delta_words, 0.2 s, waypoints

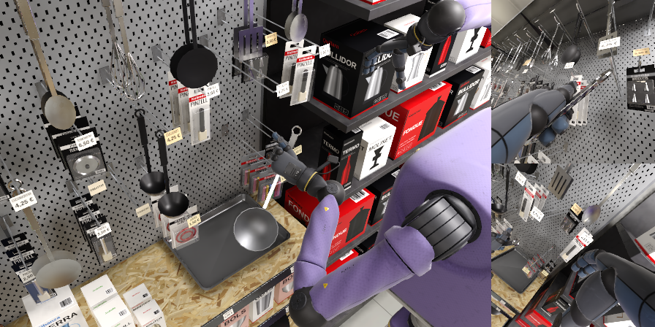R 343 541 931, 0 100 0, -61 0 79, 83, tips 17 -11 104, 26 92 107, 7 92 107. L 77 754 903, -41 27 87, 78 60 18, 0, tips 58 -82 67, 26 -20 52, 7 -20 52. Camera 2250, 0 66 75, 100 0 0

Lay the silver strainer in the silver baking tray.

R right 0 tipaway 0 L down 7 near 5 tipnear 7 cw 6 tipleft 4t501501500i500496497m500497493
